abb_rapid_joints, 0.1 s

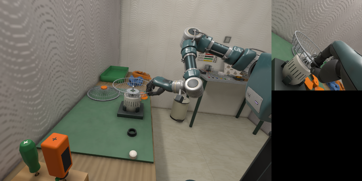R joints 108 10 -124 123 -151 105 -57, 526 12 181, 59 -23 -77, 79 -4 61, 0, tips 16 38 124, 21 51 126, 8 49 123, -12 50 121, -27 48 108. Torso joints 684. Base. Camera 380 607 464, 32 -85 -42, -92 -38 8
MoveAbsJ [107.5,10.1,-124.1,123.1,-151.5,105.1,-56.6], vmax, fine, tool0;
g_MoveTo 0.0;
Set_thumb [16.5,38.3,123.5];
Set_index [21.3,51.0,125.8];
Set_middle [7.9,48.7,123.5];
Set_ring [-12.3,49.6,121.4];
Set_little [-27.4,48.2,108.5];
Set_torso [683.6];
Set_base [0.0,0.0,0.0];

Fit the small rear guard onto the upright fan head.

MoveAbsJ [107.4,9.9,-124.3,122.9,-151.7,105.2,-56.5], vmax, fine, tool0;
Set_thumb [18.0,74.5,103.5];
Set_index [18.2,26.0,112.7];
Set_middle [4.8,37.7,116.5];
Set_ring [-11.1,45.4,118.8];
Set_little [-26.4,48.5,109.1];
